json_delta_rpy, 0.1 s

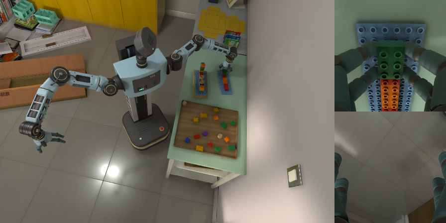R 214 -672 227, 0 0 -100, 0 100 0, 112, tips 19 -66 131, 19 66 131, -19 66 131, -19 -66 131. L 111 738 43, 0 0 -100, 46 89 0, 25, tips 19 21 129, 19 -20 130, -19 -20 129, -19 21 130. Base. Camera 844 -307 1358, -40 27 -88, 47 88 5

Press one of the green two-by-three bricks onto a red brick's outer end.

{"right": {"position": {"x": 0.2, "y": 0.5, "z": 0.3}}, "left": {"position": {"x": 0.1, "y": 0.5, "z": 0.8}, "grip": 0.10, "thumb": {"thumb_x": 0.0, "thumb_y": 9.5, "thumb_z": 3.5}, "index": {"index_x": 0.0, "index_y": -14.6, "index_z": 6.5}, "middle": {"middle_x": 0.0, "middle_y": -14.6, "middle_z": 6.5}, "ring": {"ring_x": 0.0, "ring_y": 15.0, "ring_z": 6.5}}}
